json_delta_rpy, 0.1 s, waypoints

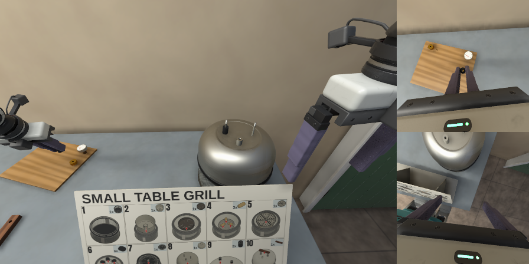R 369 -200 312, 0 0 -100, 26 -97 0, 128. L 542 572 113, 46 12 -88, 25 -97 0, 16. Base. Camera 155 9 553, 77 8 -63, 10 -99 0

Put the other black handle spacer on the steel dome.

{"right": {"position": {"x": 0.4, "y": 0.4, "z": 0.6}, "rotation": {"roll": -0.2, "pitch": 0.1, "yaw": -0.5}}, "left": {"position": {"x": 3.2, "y": -91.0, "z": 29.1}, "rotation": {"roll": -0.2, "pitch": 0.5, "yaw": -4.9}, "grip": 0.08}, "base": {"forward": 0.4, "left": 0.1, "turn_left": 0.0}}
